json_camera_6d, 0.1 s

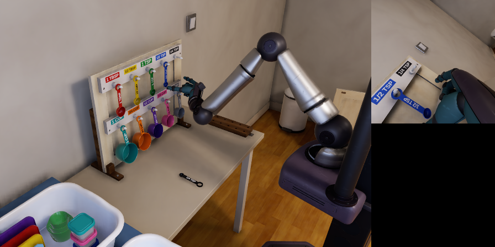R -33 -176 1399, -81 -39 44, 59 -45 68, 72, tips 15 -12 123, 15 105 124, 6 44 74, -9 40 66, -21 39 60. Base. Camera 904, 1 -85 -52
{"arm": {"position": [-0.033, -0.176, 1.399], "rotation": [0.066, -0.804, -0.590, 0.586, -0.448, 0.675], "gripper": 0.072, "thumb": [0.015, -0.012, 0.123], "index": [0.015, 0.105, 0.124], "middle": [0.006, 0.044, 0.074], "ring": [-0.009, 0.040, 0.066], "little": [-0.021, 0.039, 0.060]}, "base": [0.000, 0.000, 0.000]}

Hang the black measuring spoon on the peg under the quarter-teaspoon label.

{"arm": {"position": [-0.033, -0.186, 1.389], "rotation": [0.021, -0.764, -0.644, 0.518, -0.543, 0.661], "gripper": 0.056, "thumb": [0.015, 0.000, 0.125], "index": [0.015, 0.087, 0.121], "middle": [0.006, 0.044, 0.074], "ring": [-0.009, 0.041, 0.066], "little": [-0.021, 0.039, 0.060]}, "base": [0.000, 0.000, 0.000]}
